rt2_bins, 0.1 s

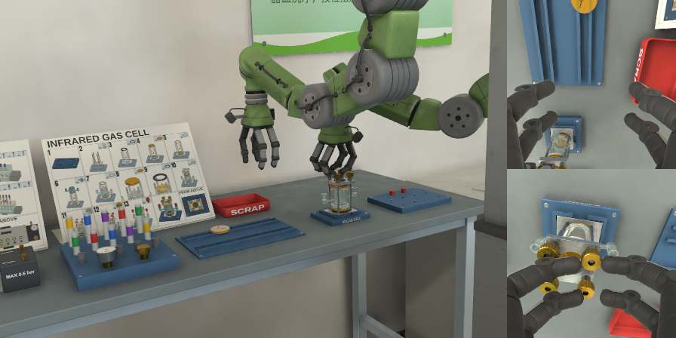R 483 52 128, 13 2 -99, -16 99 0, 17, tips 19 -16 131, 18 17 131, -18 16 130, -18 -16 131. L 562 232 179, 0 0 -100, 100 -1 0, 74, tips 19 45 146, 18 -45 147, -18 -45 146, -18 45 146. Base. Camera -702 881 467, 87 -44 -21, -46 -89 -5

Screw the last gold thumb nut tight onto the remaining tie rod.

0 126 131 128 127 128 170 220 128 128 128 128 128 128 128 128 128 128 128 128 128 128 128 128 128 128 105 128 128 128 128 128 128 128 128 128 128 128 128 128 128 128
